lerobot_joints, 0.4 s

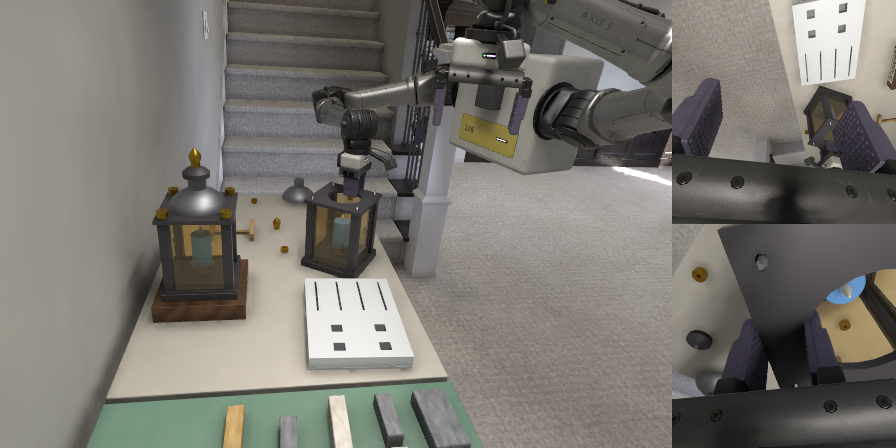R joints 74 33 -84 119 77 -94 -46, 421 -93 189, 0 0 -100, 77 64 0, 32. L joints 120 59 -97 93 107 -109 86, 498 383 483, 0 0 -100, 77 -64 0, 94. Torso joints 397. Base. Camera 950 861 603, -41 -81 -43, -90 42 7
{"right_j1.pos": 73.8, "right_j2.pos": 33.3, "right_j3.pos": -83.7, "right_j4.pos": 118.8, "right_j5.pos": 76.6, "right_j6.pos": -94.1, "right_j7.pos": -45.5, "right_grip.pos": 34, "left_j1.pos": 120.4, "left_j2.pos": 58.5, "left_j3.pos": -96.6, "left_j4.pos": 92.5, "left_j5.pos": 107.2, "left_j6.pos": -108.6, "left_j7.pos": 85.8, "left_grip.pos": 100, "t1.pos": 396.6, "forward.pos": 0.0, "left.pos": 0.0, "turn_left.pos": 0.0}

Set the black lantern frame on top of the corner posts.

{"right_j1.pos": 73.6, "right_j2.pos": 33.3, "right_j3.pos": -83.8, "right_j4.pos": 118.6, "right_j5.pos": 76.3, "right_j6.pos": -93.7, "right_j7.pos": -45.7, "right_grip.pos": 25, "left_j1.pos": 120.4, "left_j2.pos": 58.5, "left_j3.pos": -96.6, "left_j4.pos": 92.5, "left_j5.pos": 107.2, "left_j6.pos": -108.6, "left_j7.pos": 85.8, "left_grip.pos": 100, "t1.pos": 396.6, "forward.pos": 0.1, "left.pos": 0.2, "turn_left.pos": 0.0}
